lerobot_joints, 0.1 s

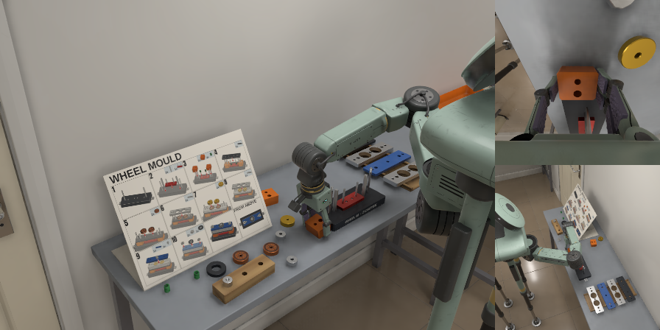R joints 46 107 -92 134 -81 90 -5, 548 69 27, 2 -23 -97, 100 3 1, 58. Torso joints 618. Base. Camera -231 863 865, 71 -50 -50, -57 -82 0
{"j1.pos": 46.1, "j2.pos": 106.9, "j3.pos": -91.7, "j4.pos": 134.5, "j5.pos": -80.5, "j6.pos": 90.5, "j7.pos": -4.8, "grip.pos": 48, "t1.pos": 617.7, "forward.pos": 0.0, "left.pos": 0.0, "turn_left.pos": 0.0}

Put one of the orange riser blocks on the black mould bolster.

{"j1.pos": 46.2, "j2.pos": 107.1, "j3.pos": -91.3, "j4.pos": 134.4, "j5.pos": -80.2, "j6.pos": 90.6, "j7.pos": -5.0, "grip.pos": 40, "t1.pos": 617.7, "forward.pos": 0.0, "left.pos": 0.0, "turn_left.pos": 0.0}
